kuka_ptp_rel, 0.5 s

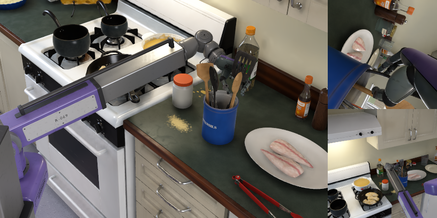R joints 55 100 313 -68 -85 -3, 334 -762 190, -92 -7 -38, 12 -99 -9, 34, tips 15 24 122, 23 75 123, 6 72 122, -8 31 74, -18 32 66. Torso joints 556. Camera -1192 -598 1207, 81 5 -59, 7 -100 2

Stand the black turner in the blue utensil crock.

PTP_REL {A1 -0.43, A2 -0.08, A3 4.7, A4 0.03, A5 0.07, A6 -0.01}
GRIP(45.8)
SET_thumb({thumb_x 0.2, thumb_y -6.8, thumb_z 0.2})
SET_index({index_x -0.2, index_y 3.2, index_z 0.6})
SET_middle({middle_x 0.3, middle_y 6.3, middle_z 0.1})
SET_ring({ring_x -0.1, ring_y 0.7, ring_z 2.5})
SET_little({little_x -0.8, little_y 0.8, little_z 1.0})
